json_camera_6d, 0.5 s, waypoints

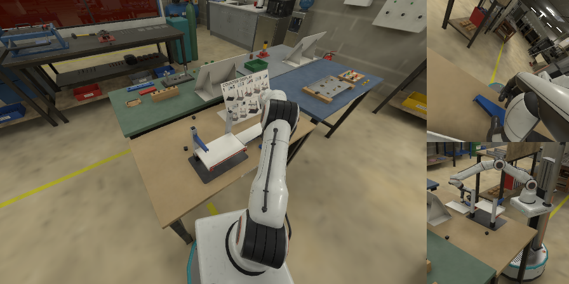R 342 18 955, -15 69 71, 40 70 -59, 25, tips 23 34 155, 24 98 156, 9 62 105, -14 57 94, -31 55 85. Base. Head -11 49. Camera 756, 0 -65 -76
{"arm": {"position": [0.342, 0.018, 0.955], "rotation": [0.903, -0.202, 0.380, 0.405, 0.697, -0.592], "gripper": 0.025, "thumb": [0.023, 0.034, 0.155], "index": [0.024, 0.098, 0.156], "middle": [0.009, 0.062, 0.105], "ring": [-0.014, 0.057, 0.094], "little": [-0.031, 0.055, 0.085]}, "base": [0.000, 0.000, 0.000], "head": [-0.198, 0.860]}

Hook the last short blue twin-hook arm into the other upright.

{"arm": {"position": [0.341, 0.032, 0.971], "rotation": [0.901, -0.213, 0.379, 0.413, 0.691, -0.594], "gripper": 0.025, "thumb": [0.023, 0.033, 0.155], "index": [0.024, 0.098, 0.156], "middle": [0.009, 0.062, 0.105], "ring": [-0.014, 0.057, 0.094], "little": [-0.030, 0.055, 0.084]}, "base": [0.000, 0.000, 0.000], "head": [-0.198, 0.860]}
